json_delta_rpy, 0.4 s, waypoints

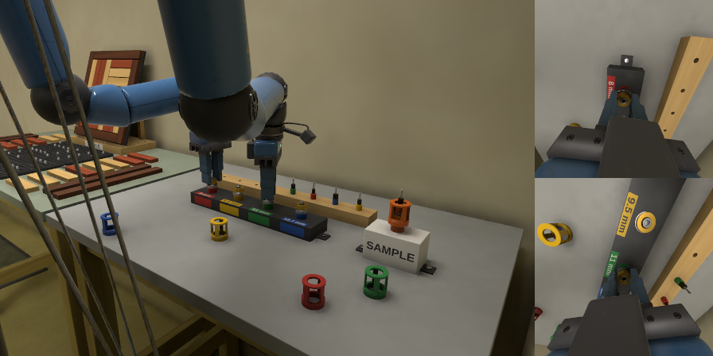R 470 -26 920, 0 0 -100, 87 50 0, 24. L 469 154 920, -1 0 -100, 100 -9 -1, 24. Base. Camera -167 -515 1203, 76 58 -30, 61 -79 0

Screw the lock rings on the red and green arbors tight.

{"right": {"position": {"x": 0.3, "y": 0.1, "z": 0.6}, "rotation": {"roll": 0.0, "pitch": 0.0, "yaw": -6.6}, "grip": 0.00}, "left": {"position": {"x": 0.1, "y": 0.0, "z": -0.3}, "rotation": {"roll": -0.2, "pitch": -0.4, "yaw": -6.9}, "grip": 0.00}, "base": {"forward": -0.1, "left": 0.0, "turn_left": 0.0}}
